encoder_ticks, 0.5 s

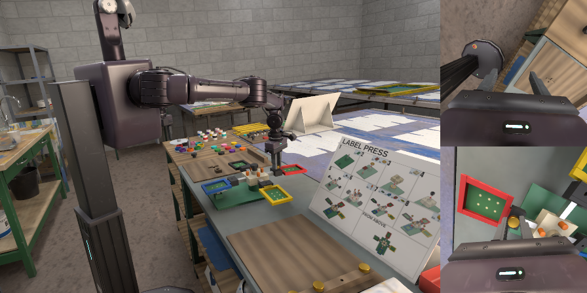R joints 81 28 -100 54 -74 2 23, 599 -244 103, -1 0 -100, -100 -7 1, 25. L joints 123 70 -131 130 -76 2 59, 356 289 212, 0 0 -100, 100 5 0, 70. Torso joints 813. Base. Camera -350 -961 575, 63 72 -29, 73 -67 -9
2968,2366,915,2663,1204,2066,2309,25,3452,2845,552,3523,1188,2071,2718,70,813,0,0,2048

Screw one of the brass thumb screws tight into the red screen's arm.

2953,2370,946,2665,1196,2038,3074,14,3451,2845,552,3523,1189,2070,2718,70,814,0,0,2048
